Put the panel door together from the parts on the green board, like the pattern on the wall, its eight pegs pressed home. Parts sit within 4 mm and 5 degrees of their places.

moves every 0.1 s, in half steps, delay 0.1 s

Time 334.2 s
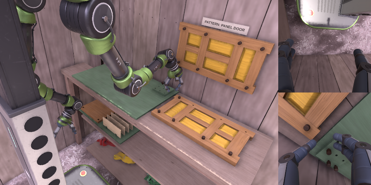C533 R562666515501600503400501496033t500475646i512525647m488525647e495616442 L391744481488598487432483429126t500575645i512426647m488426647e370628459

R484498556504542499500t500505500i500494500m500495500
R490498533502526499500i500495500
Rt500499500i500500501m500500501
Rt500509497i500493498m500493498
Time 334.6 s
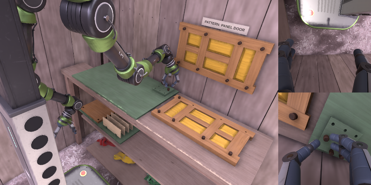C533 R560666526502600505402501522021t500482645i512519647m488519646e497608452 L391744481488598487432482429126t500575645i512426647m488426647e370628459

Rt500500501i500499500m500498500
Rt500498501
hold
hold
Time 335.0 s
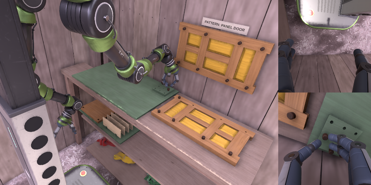C533 R559666526502600505403501524017t500483645i512516646m488517646e497608453 L391744481488598487432483429126t500575645i512426647m488426647e370628459

R502504499
R504510501502500500500
R504516501
R504520501
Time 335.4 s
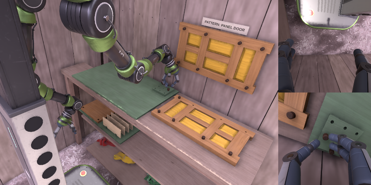C533 R560667527502600506403501524019t500481645i512517646m488517647e497607453 L391744481488598487432483429126t500575645i512426647m488426647e370628459

R502526500
R500530498
R499528498
R499522498
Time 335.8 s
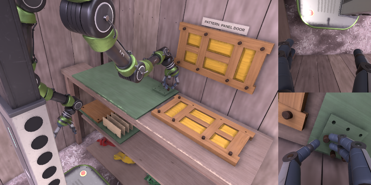C533 R560671527502600506403500524019t500481645i512517646m488517647e498607454 L391744481488598487432483429126t500575645i512426647m488426647e370628459

R500514498
hold
hold
hold
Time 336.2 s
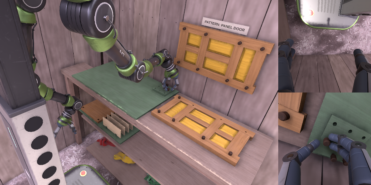C533 R560674527502600506403501524019t500481645i512517646m488517647e498606454 L391744481488598487432483429126t500575645i512426647m488426647e370628459

R498498500t500504500i500496500m500496500
Rt500505500i500495500m500495500
Ri500495500m500495500
R499498498t500505500i500495500m500495500
Rt500505500i500495500m500495500
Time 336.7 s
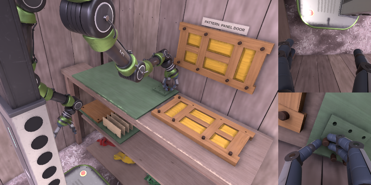C533 R560674527502600506403501524011t500485645i512513647m488513647e498606454 L391744481488598487432483429126t500575645i512426647m488426647e370628459

Rt500501500i500499500m500499500
Rt500506497i500495497m500495497
Rt500512494i500490495m500490495
Rt500516492i500487494m500487494
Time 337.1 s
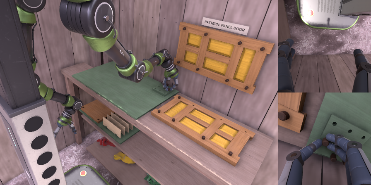C533 R560674527502600506403501524008t500487646i512512647m488512647e498606454 L391744481488598487432483429126t500575645i512426647m488426647e370628459

hold
hold
R499492498i500487495
R500486498
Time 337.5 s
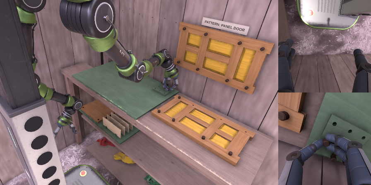C533 R560674527502600506403501524004t500489644i512511646m488510646e498606454 L391744481488598487432483429126t500575645i512426647m488426647e370628459

R500478498
R499472498
R497466495
R495464488
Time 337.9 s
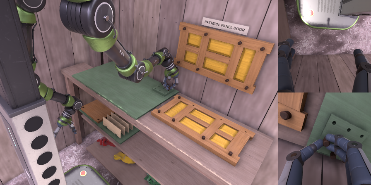C533 R560671527502600506403501524004t500489644i512511646m488510646e498607454 L391744481488598487432483429126t500575645i512426647m488426647e370628459

R490466467498500501500
R488468439497500503500
R485474402495500503500
R486482371495500505500
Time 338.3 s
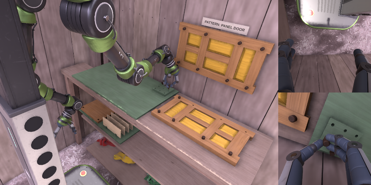C533 R559666523502600505403500524004t500489644i512511646m488510646e496610450 L391744481488598487432482429126t500575645i512426647m488426647e370628459

R487490351495500505500
R496494347495500505500
R520498367
R552498397
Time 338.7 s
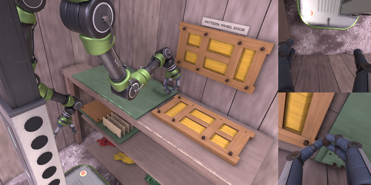C533 R557664505500600503403499524004t500489644i512511646m488510646e491620435 L391744481488598487432483429126t500575645i512426647m488426647e370628459

R593500440500500500500
R628500474502500499500
R647502495503500495500
R647504503505500495500t500513495i500486494m500488495
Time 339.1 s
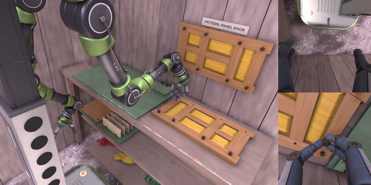C533 R566664489498600503403498524004t500490644i512511646m488510646e494621430 L391744481488598487432483429126t500575645i512426647m488426647e370628459

R624512506
R594520504503500495500
R555526503
R526524502
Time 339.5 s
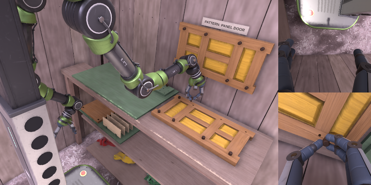C533 R591666490500600505403499524004t500489644i512511646m488509646e507613435 L391744481488598487432482429126t500575645i512426647m488426647e370628459

R508516500
hold
hold
R498500500
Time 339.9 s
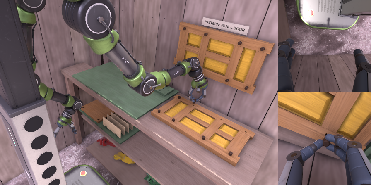C533 R594669490502600505403500524004t500489644i512511646m488509646e510612436 L391744481488598487432483429126t500575645i512426647m488426647e370628459

hold
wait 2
R496502499
R496504499
R495508497
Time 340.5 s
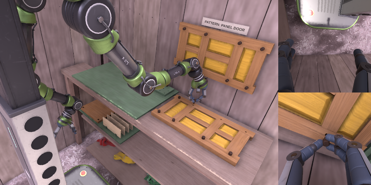C533 R594669490502600505403500524004t500489644i512511646m488509646e509612436 L391744481488598487432483429126t500575645i512426647m488426647e370628459

R497508497
R497510497
R498512500
R498512500
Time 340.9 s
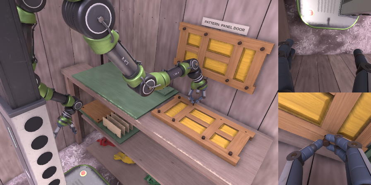C533 R594671490502600505403500524004t500489644i512511646m488509646e509612436 L391744481488598487432483429126t500575645i512426647m488426647e370628459

R498510500
hold
hold
hold
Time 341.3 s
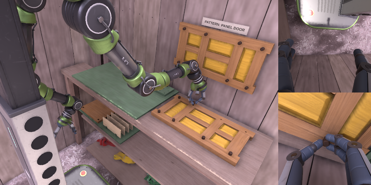C533 R594673490502600505403500524004t500489644i512511646m488509646e509612436 L391744481488598487432483429126t500575645i512426647m488426647e370628459

hold
R498502500t500517492i500483492m500486494
R498506500t500518491i500482491
R498508500m500485493
R499510498
R499510498
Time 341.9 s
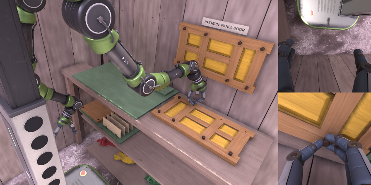C533 R594674490502600505403501524003t500490644i512510646m488509646e509612436 L391744481488598487432483429126t500575645i512426647m488426647e370628459

Rt500513494i500486494m500489495
R499506498t500505498i500495498m500496499
R499502498t500499500i500501500m500501500
Rt500498500i500502500m500502500
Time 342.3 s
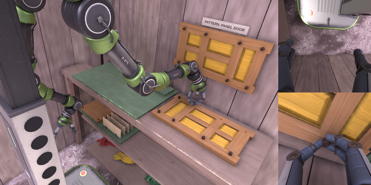C533 R594674490502600505403501524004t500489644i512510646m488509646e509612436 L391744481488598487432483429126t500575645i512426647m488426647e370628459

Rt500500499i500501500m500501500
R496494499t500499500i500501500m500502500
R494484499t500494500i500507500m500508500
R489474502498500500500t500482501i500517500m500519500
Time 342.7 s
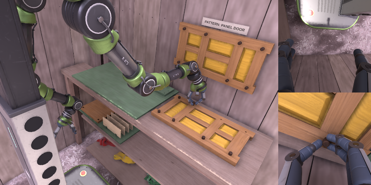C533 R594674490502600505403500524008t500487644i512513646m488511646e509612436 L391744481488598487432482429126t500575645i512426647m488426647e370628459

R483468504496500499500t500477501i500523500m500524500
R474468506494500501500t500484500i500516500m500516500
R467474508494500501500t500493500i500508500m500508500
R463482509494500501500i500502500
